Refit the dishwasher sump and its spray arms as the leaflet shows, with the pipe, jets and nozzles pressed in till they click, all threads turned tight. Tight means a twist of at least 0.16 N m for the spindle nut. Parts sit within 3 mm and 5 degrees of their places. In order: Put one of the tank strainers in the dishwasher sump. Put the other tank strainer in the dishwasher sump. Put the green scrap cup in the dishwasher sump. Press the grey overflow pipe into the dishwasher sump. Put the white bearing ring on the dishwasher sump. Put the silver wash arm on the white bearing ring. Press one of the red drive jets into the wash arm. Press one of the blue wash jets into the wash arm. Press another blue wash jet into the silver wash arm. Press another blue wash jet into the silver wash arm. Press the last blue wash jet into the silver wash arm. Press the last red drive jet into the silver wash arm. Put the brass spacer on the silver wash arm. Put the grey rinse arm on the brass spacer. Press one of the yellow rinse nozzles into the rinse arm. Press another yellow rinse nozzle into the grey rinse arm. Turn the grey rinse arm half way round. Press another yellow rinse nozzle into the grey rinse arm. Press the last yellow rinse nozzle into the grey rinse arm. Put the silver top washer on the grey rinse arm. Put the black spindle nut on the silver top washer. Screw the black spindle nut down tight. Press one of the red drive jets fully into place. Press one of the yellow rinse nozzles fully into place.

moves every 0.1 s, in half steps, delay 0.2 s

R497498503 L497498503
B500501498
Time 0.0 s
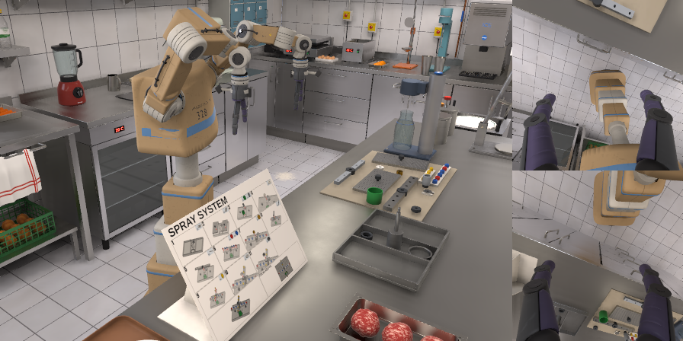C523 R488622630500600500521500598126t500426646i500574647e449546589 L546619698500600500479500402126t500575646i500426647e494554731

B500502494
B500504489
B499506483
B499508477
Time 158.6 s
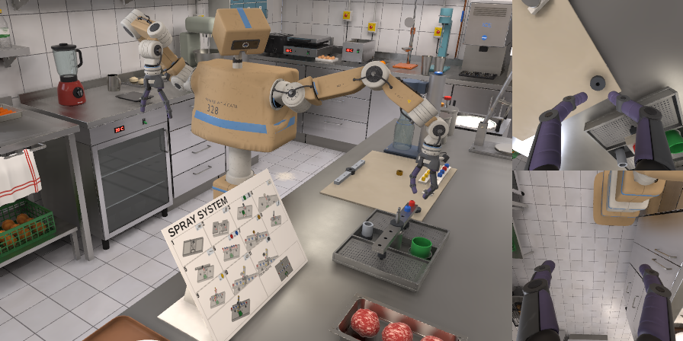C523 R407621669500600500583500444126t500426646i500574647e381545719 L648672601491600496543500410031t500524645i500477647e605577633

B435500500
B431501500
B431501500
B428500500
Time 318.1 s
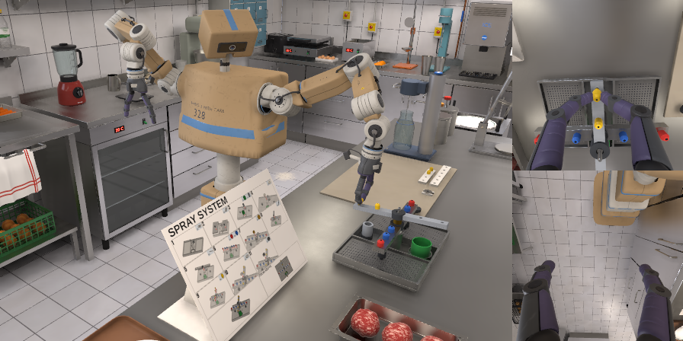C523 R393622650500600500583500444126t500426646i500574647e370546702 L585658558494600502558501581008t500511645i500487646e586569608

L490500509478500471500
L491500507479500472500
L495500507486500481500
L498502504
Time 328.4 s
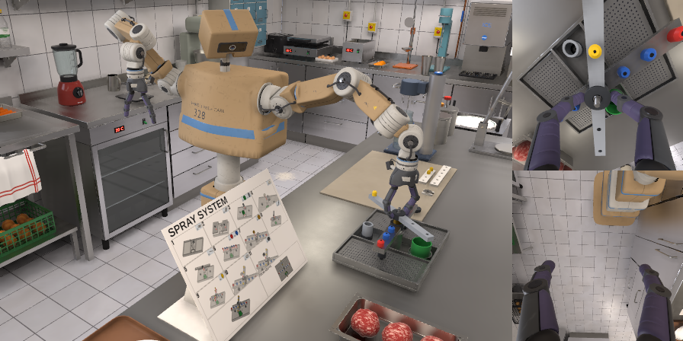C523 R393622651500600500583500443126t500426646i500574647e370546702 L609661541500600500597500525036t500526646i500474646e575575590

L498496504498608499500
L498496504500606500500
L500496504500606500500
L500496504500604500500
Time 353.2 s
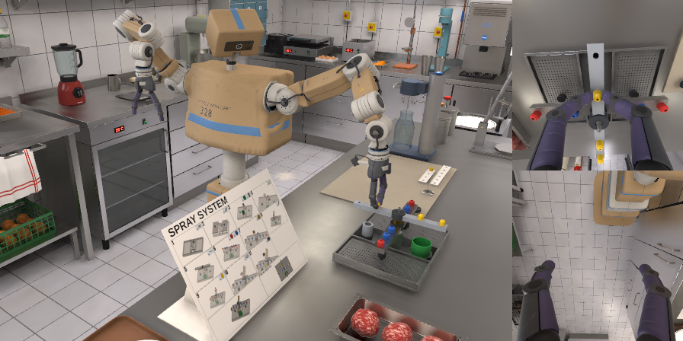C523 R399621658500600500582500443126t500426646i500574647e375546710 L595658551509599495558499581012t500515646i500486646e585569606

Lt500506500i500494501
Lt500502500
hold
hold
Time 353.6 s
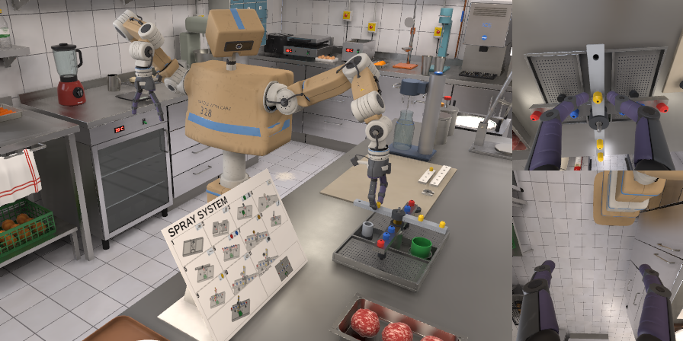C523 R399621658500600500582500443126t500426646i500574647e376546710 L595658551509599495558499581027t500522646i500479646e585569606

hold
hold
L500488504
L500470504
L506458511499490502500
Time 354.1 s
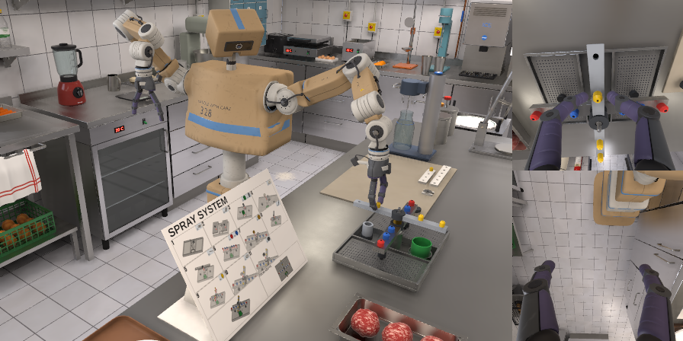C523 R399621658500600500583500443126t500426646i500574647e376546710 L595658551509599495558498581028t500522646i500478647e585569606

L523460534499470502500
L539476556499452502500
L552494572499438502500
L557506576501434503500
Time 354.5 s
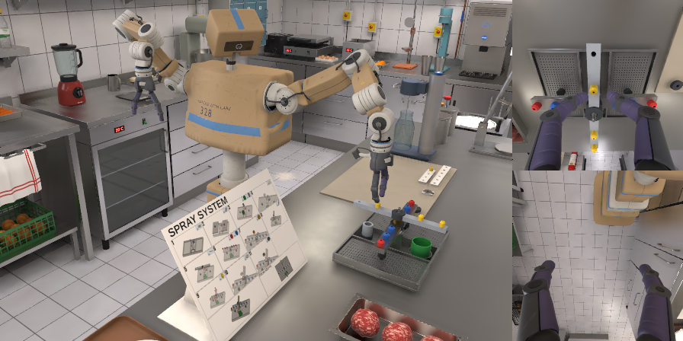C523 R399622658500600500583500444126t500426646i500574647e376546710 L597652553509600496551499586028t500522646i500478647e585566610

L558512579502430501500
L556514578502430501500e520502541
L554512577503432499500e512496538
L556512578501432498500e512500538
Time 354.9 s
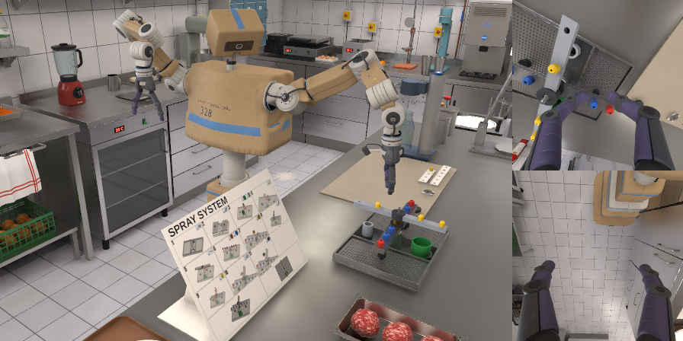C523 R399621658500600500583500443126t500426646i500574647e376546710 L609652568508600499505500600028t500522646i500478647e593568620

L556520578501430498500
L552536572501436498500
L538560553502454496500
L523572534501472498500
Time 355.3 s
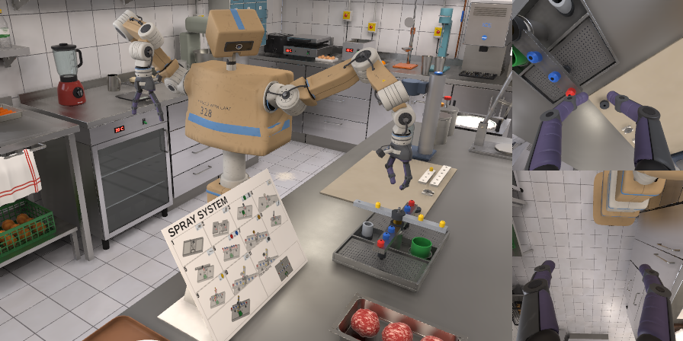C523 R399622658500600500582500443126t500426646i500574647e376546710 L621657584507600504456500590028t500522646i500478647e596568630

L509560515501486498500
L501536507
L498514504
hold
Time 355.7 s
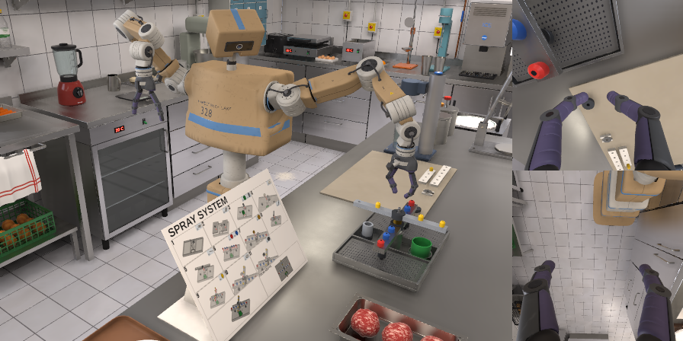C523 R399621658500600500583500444126t500426646i500574647e376546710 L627670592507600507435499576028t500522646i500478647e600576632

hold
hold
L499498502
hold
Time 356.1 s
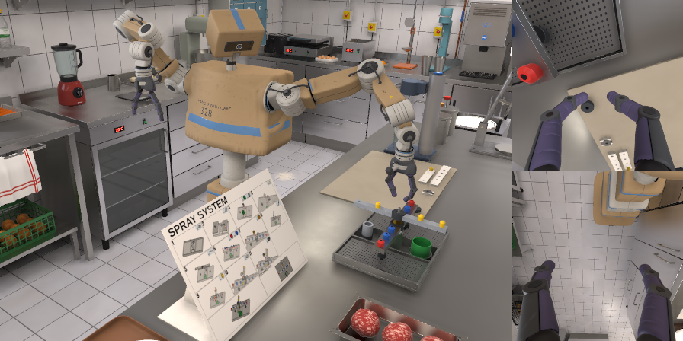C523 R399621658500600500582500443126t500426646i500574647e376546710 L627672592507599507435500576028t500522646i500478647e601577632

L499498502
L497498501
hold
hold
hold
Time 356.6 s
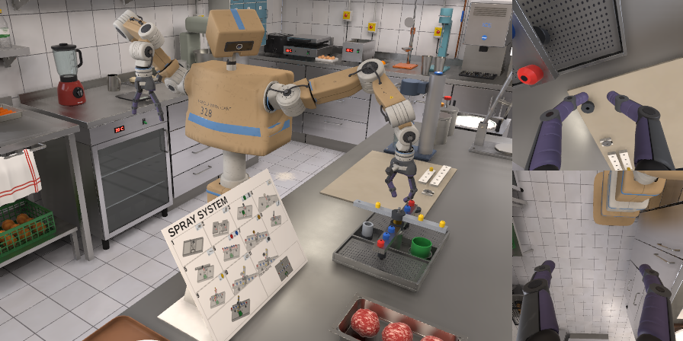C523 R399622658500600500583500443126t500426646i500574647e376546710 L627673592507599507435500576028t500522646i500478647e601577631

B499500500
B494500500
B485500500
B475500500
B466500500
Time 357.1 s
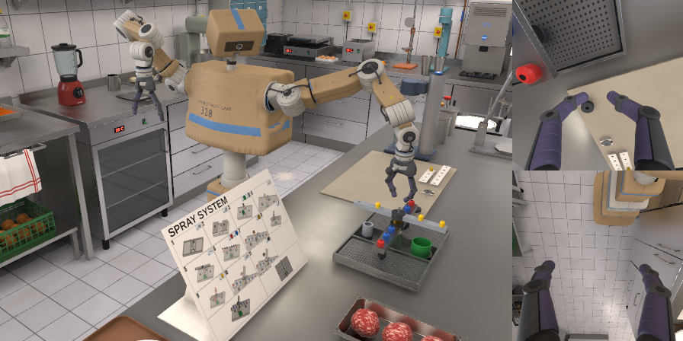C523 R400622659500600500582500443126t500426646i500574647e376546711 L627673593508599507435500576028t500522646i500478647e601577632

B457499500
B450499500
B443499500
B438500500
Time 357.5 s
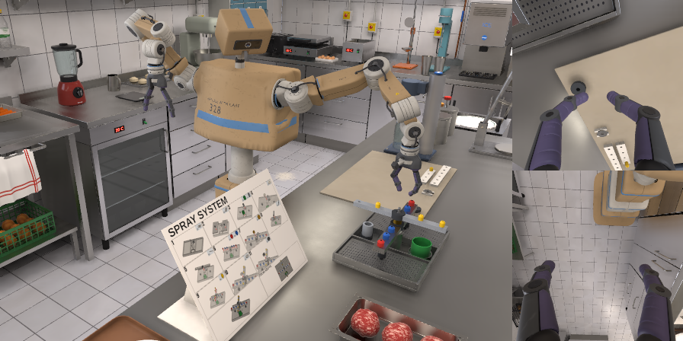C523 R409621673500600500583500444126t500426646i500574647e384546723 L636673606507600507435500576028t500522646i500478647e609577644

B433500500
B431499500
B428499500
B428499500
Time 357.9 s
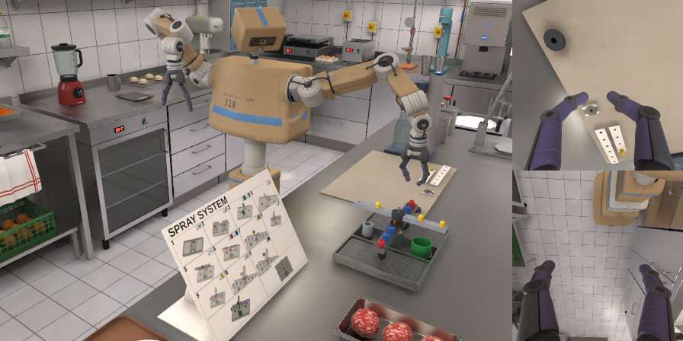C523 R424621695500600500582500443126t500426646i500574647e398546743 L651673628507599507435500576028t500522646i500478647e623577665

B430499500
B432500500
B434500500
B440499500
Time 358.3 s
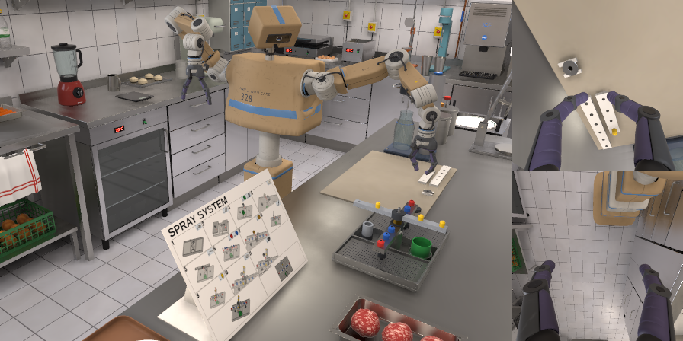C523 R440621720500600500582500443126t500426646i500574647e415546768 L668672653507599507435500576028t500522646i500478647e640577689

B446499500
B452500500
B461500500
B469500500
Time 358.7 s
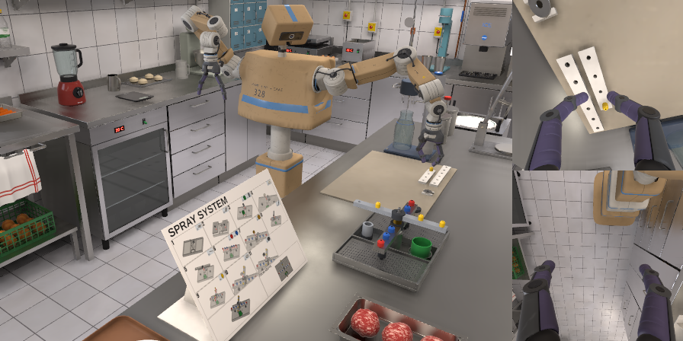C523 R454621741500600500582500443126t500426646i500574647e429546790 L682672674507600507435500576028t500522646i500478647e654577711

B478500500
B488500500
L496496498
hold
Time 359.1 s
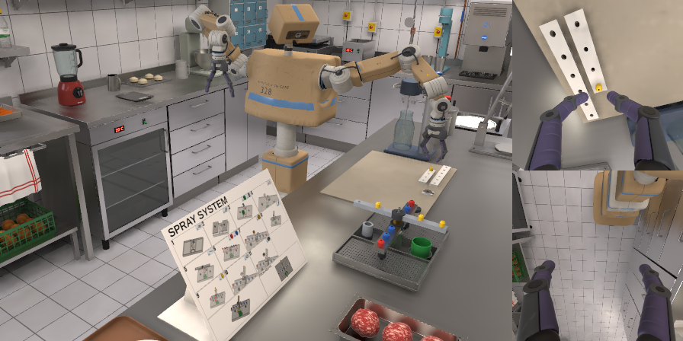C523 R461621750500600500582500443126t500426646i500574647e437546801 L689673684507600506435500576028t500522646i500478647e662577722

hold
hold
hold
L505510509
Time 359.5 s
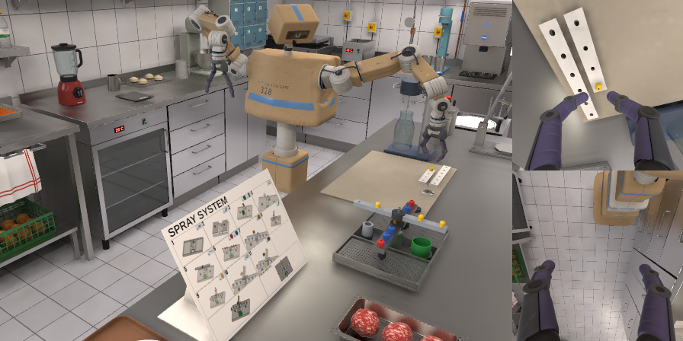C523 R461622750500600500582500443126t500426646i500574647e437546802 L689672683508599507435500576028t500522646i500478647e663577723

L508524512
L506532511
L505534509
L501530507
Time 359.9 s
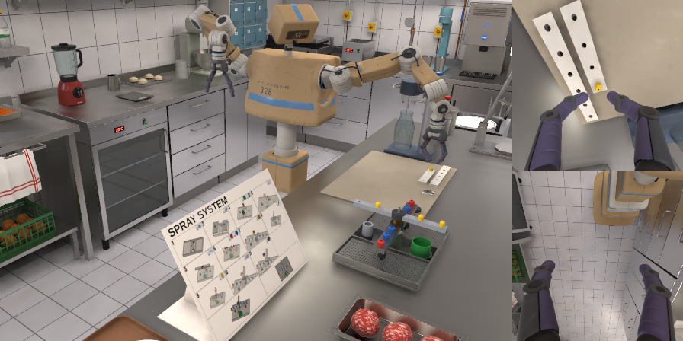C523 R461621750500600500582500443126t500426646i500574647e437546802 L690676685507599507435499576028t500522646i500478647e663579723

L500522504
L498520504
L499516502
L500508504
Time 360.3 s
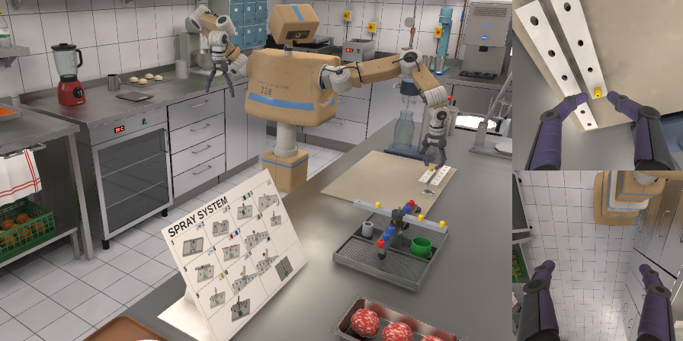C523 R461621750500600500582500443126t500426646i500574647e437546802 L690683685507599507435500576028t500522646i500478647e664582722

hold
hold
hold
hold
L499498502
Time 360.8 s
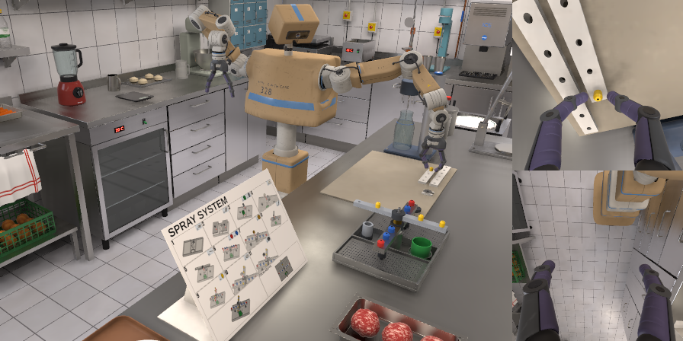C523 R461622750500600500582500443126t500426646i500574647e437546802 L690685685507599507435500576028t500522646i500478647e664584722

Lt500496501i500506500
L499498502498502499500
L498498504t500495500i500506500
Lt500494500i500506500
Lt500494500i500506500
Lt500495500i500506500
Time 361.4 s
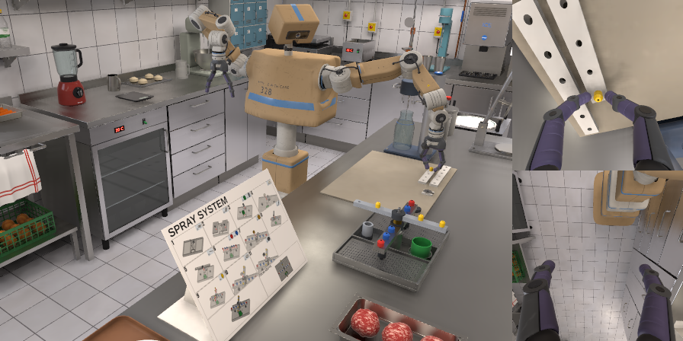C523 R461622750500600500582500443126t500426646i500574647e437546802 L690685685508600506436500577019t500518646i500483647e664583722

Lt500498499i500503499
Lt500491496i500514494
Lt500483492i500525487
Lt500478489i500531482
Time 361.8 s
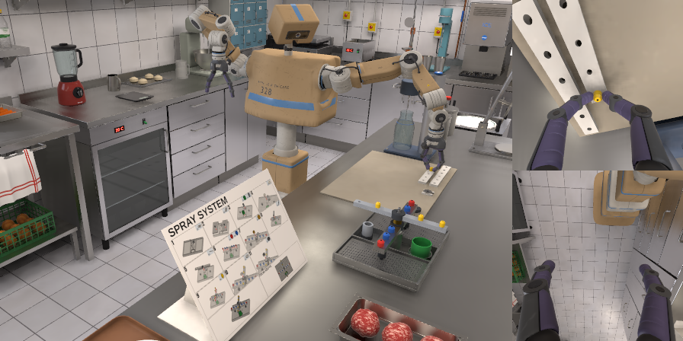C523 R461622750500600500582500443126t500426646i500574647e437546802 L690685685508600506436500577012t500514647i500486648e664583722

hold
L499492502
L501488503i500531483
L500484504
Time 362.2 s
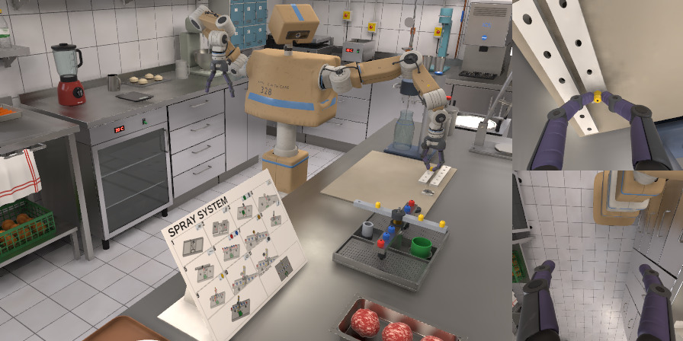C523 R461622750500600500582500443126t500426646i500574647e437546802 L690685685508600506436500577008t500513646i500488646e664583722

L498478504
L494466499500502500500
L486456492501510503500
L462446471501528507500
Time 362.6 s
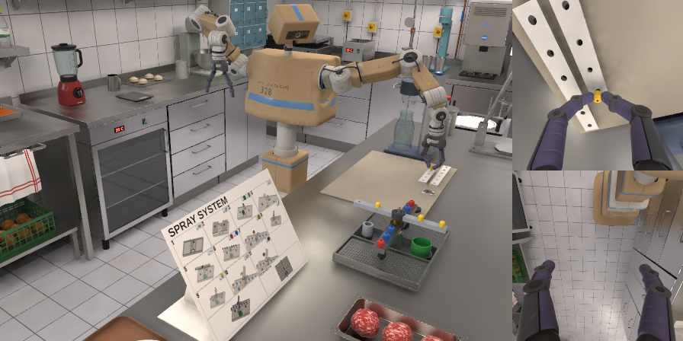C523 R461622750500600500582500443126t500426646i500574647e437546802 L690682685508600506436501577008t500513646i500488646e664582723

L437444449502546510500
L420446433503562512500
L410448425503568514500
L405448423502572516500
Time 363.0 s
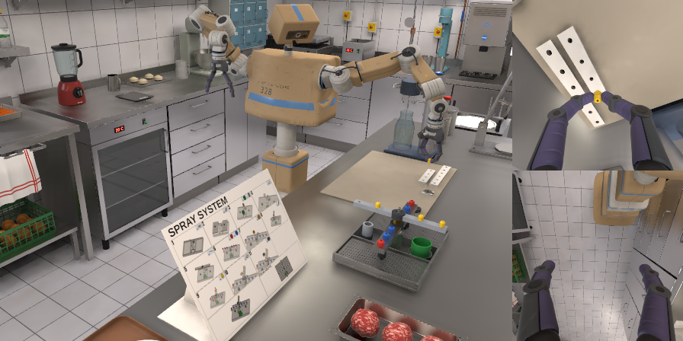C523 R461621750500600500582500443126t500426646i500574647e437546802 L683672679505600505452498588008t500513646i500488646e662577721

L406448425500570515500e460476435
L407448423498570514500e451470431
L405448423497572516500e445472431
L414454431497564516500
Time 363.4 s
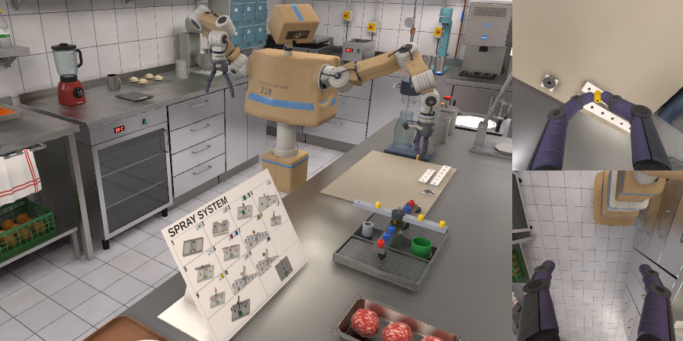C523 R461622750500600500582500443126t500426646i500574647e438546802 L664662663498600506500494600008t500513646i500488646e656572709

L423458437496558514500
L443468454495542511500
L462476471496530509500
L481486488
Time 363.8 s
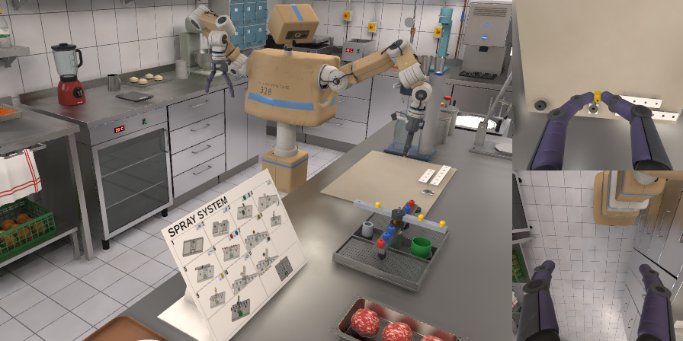C523 R461622750500600500582500443126t500426646i500574647e437546802 L645652647492599508547497588008t500513646i500488646e643566696

L494494499497504501500
hold
hold
hold
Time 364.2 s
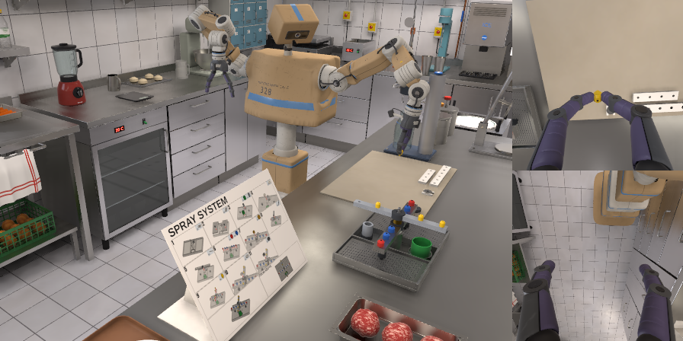C523 R461621750500600500582500443126t500426646i500574647e437546802 L640650643489599507558500581008t500513646i500488646e639565693

hold
L500494504
L502494505
hold
L500496504
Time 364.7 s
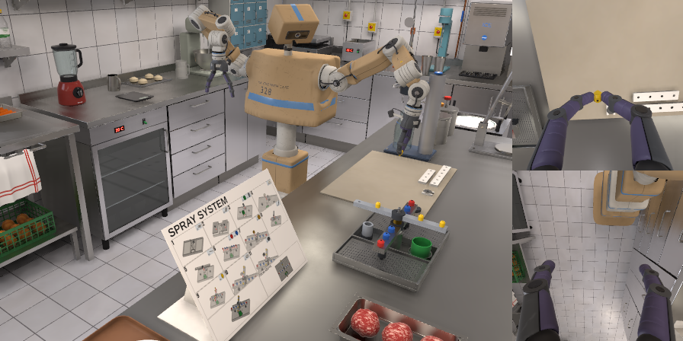C523 R461622750500600500582500443126t500426646i500574647e437546802 L640650643489599507558500581008t500513646i500488646e640565693

hold
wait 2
B504500500
B510500500
B515500500
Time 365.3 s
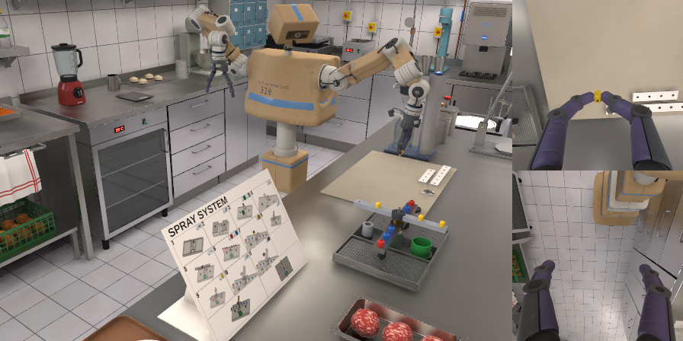C523 R461621750500600500582500443126t500426646i500574647e437546802 L640649643489599507558501581008t500513646i500488646e640565694

B520500500
B525501500
B529501500
B533500500
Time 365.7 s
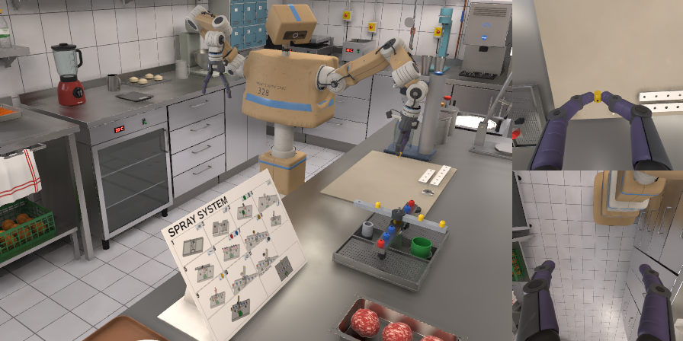C523 R457622744500600500582500443126t500426646i500574647e434546797 L636649637489599507558500581008t500513646i500488646e636565689

B538500500
B541501500
B544501500
B546500500
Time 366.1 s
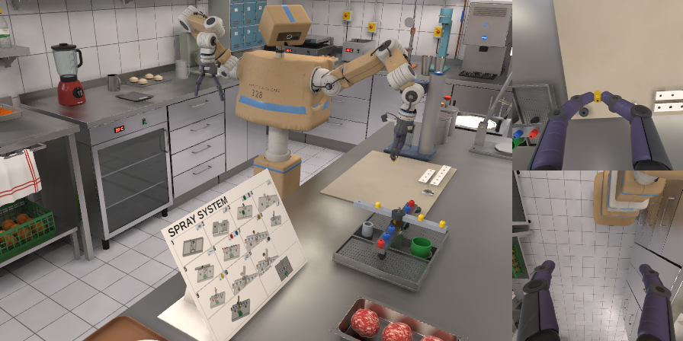C523 R449622732500600500582500443126t500426646i500574647e426546785 L628649625489599507558501581008t500513646i500488646e629565677

B549500500
B550501500
B551501500
B550501500
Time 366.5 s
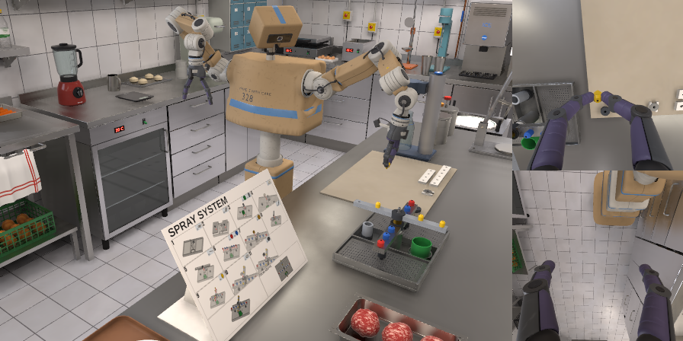C523 R438621716500600500582500443126t500426646i500574647e416546769 L617649609489599507558501581008t500513646i500488646e618565661

B550501500
B549500500
B549500500
B545501500
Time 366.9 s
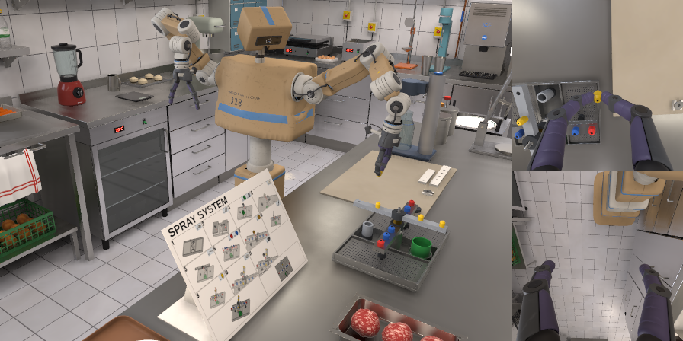C523 R426621698500600500583500443126t500426646i500574647e404546752 L606649591489599507558501581008t500513646i500488646e607565644

B544501500
B542501500
B538500500
B533500501
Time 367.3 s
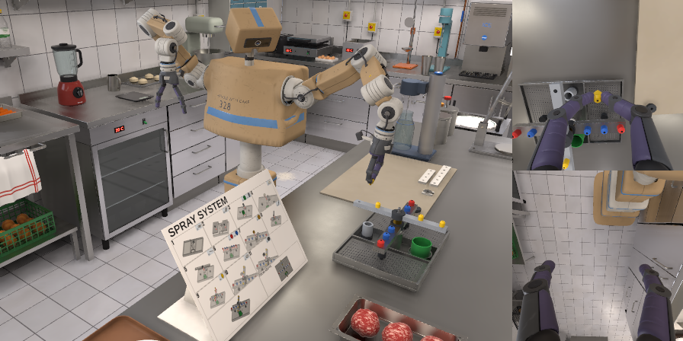C523 R415621682500600500583500443126t500426646i500574647e393546736 L595649575489599507558500581008t500513646i500488646e596565627

B529500501
B525501500
B520501500
B514500500
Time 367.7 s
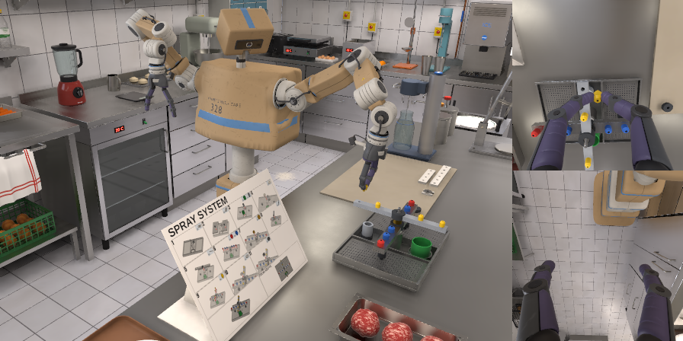C523 R408621671500600500583500444126t500426646i500574647e385546724 L587649564489599507558500581008t500513646i500488646e588565616

B509500500
hold
hold
hold
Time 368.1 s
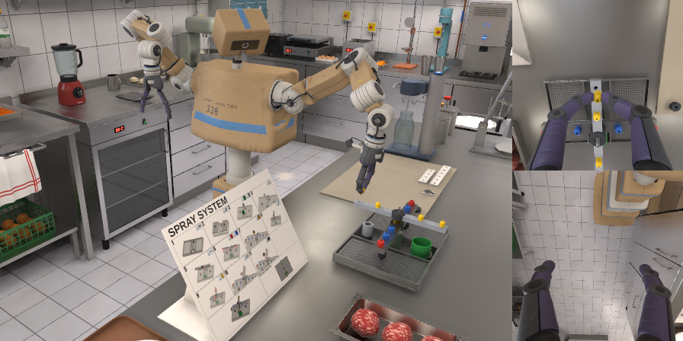C523 R405622666500600500583500444126t500426646i500574647e381546718 L584649559489599507558500581008t500513646i500488646e584565610

L493510501
L487520499497500501500
L491514501
L497502503
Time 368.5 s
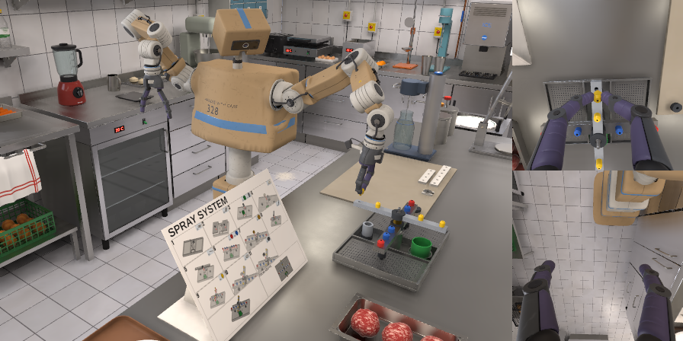C523 R405621666500600500583500444126t500426646i500574647e381546718 L584651559489599507558501581008t500513646i500488646e584565610

hold
hold
hold
hold
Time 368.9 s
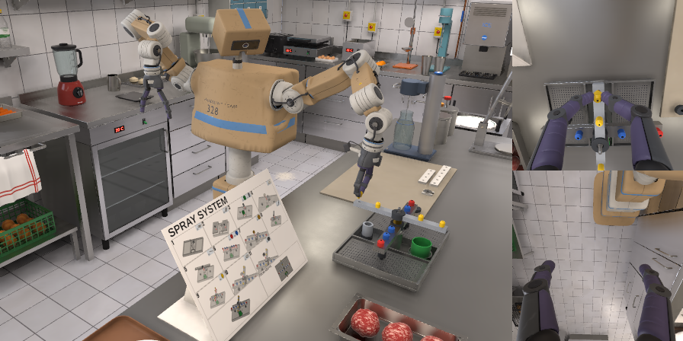C523 R405621666500600500583500444126t500426646i500574647e381546718 L583652559489599506558502581008t500513646i500488646e586567610

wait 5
L499504502499500497500t500475486i500536477
L501510503t500474486i500538476
L500512504498500499500i500538475
L500510504
L500510504
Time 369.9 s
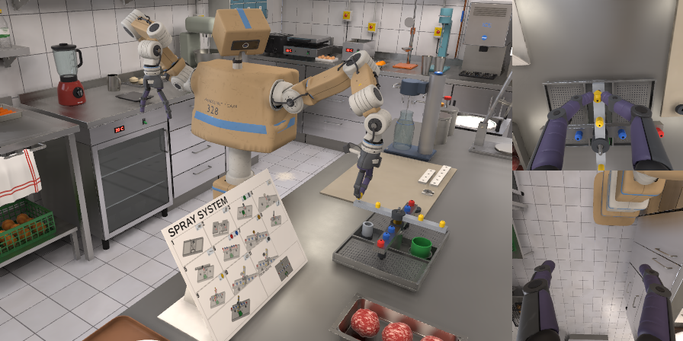C523 R405622666500600500583500444126t500426646i500574647e381546718 L583654559490599506558501581008t500512645i500488646e586567610

L500512504
L498510504
L498506504
hold
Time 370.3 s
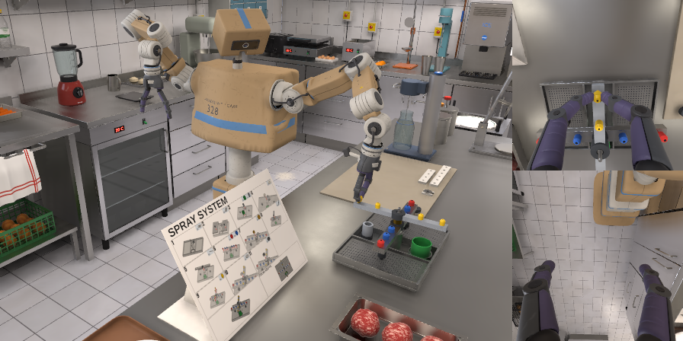C523 R405621666500600500583500444126t500426646i500574647e381546718 L583657559490599505558502581008t500512645i500488646e587569610

L501500503
L504500502
L504500502
L504500502
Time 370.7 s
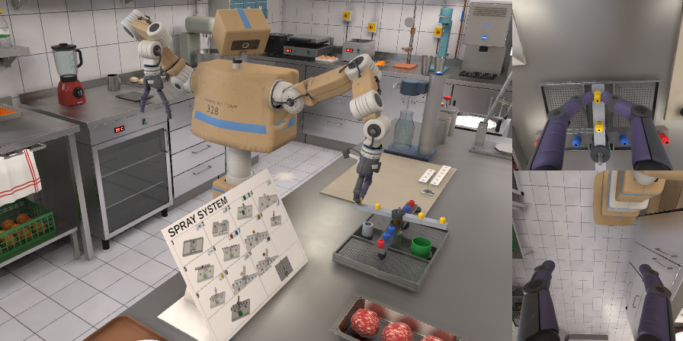C523 R405621666500600500583500444126t500426646i500574647e381546718 L583658559490599505558502581008t500512645i500488646e587570609

L504498502499500497500
L500498504492500488500
L494500508483500478500
L492500509479500472500
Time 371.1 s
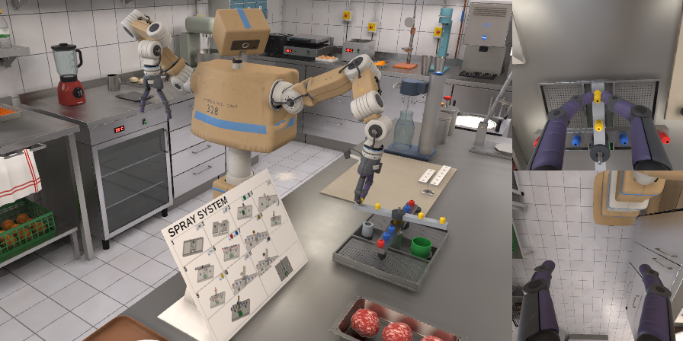C523 R405622666500600500583500444126t500426646i500574647e382546718 L584658559490599505558502581008t500512645i500488646e587570609

L490500509478500469500
L490500509478500469500
L492500509479500472500
L495500507487500484500
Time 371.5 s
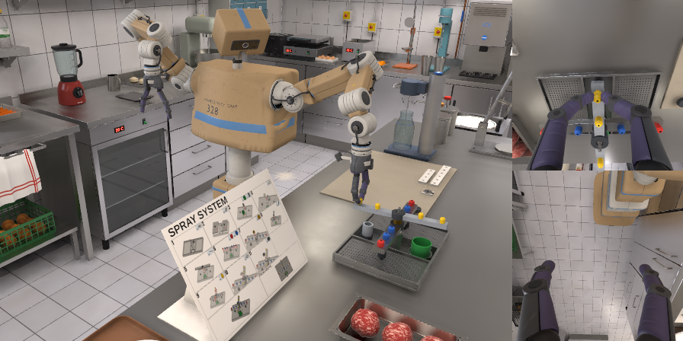C523 R405621666500600500583500444126t500426646i500574647e382546718 L583658559509599492558501581008t500512645i500488646e590568614

L498500504494500493500
hold
L501500503
hold
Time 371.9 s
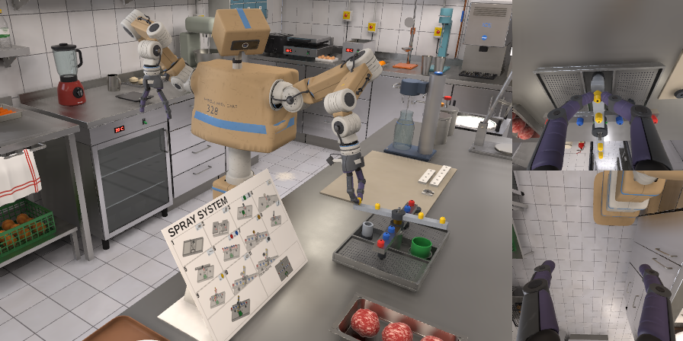C523 R405622666500600500583500444126t500426646i500574647e382546717 L582659560522596482559502581008t500512645i500488646e590566615

hold
L501498503502500505500
L502498501505500509500
L502504501
L502508501
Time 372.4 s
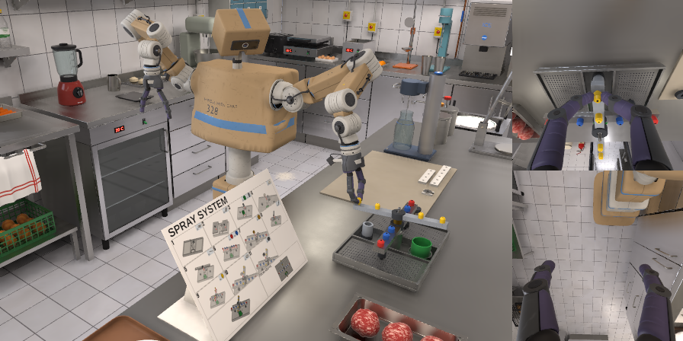C523 R405622666500600500583500444126t500426646i500574647e382546717 L582659560520597483559502581008t500512645i500488646e590566615

L501510503
L501512503
L501514503
L504516502
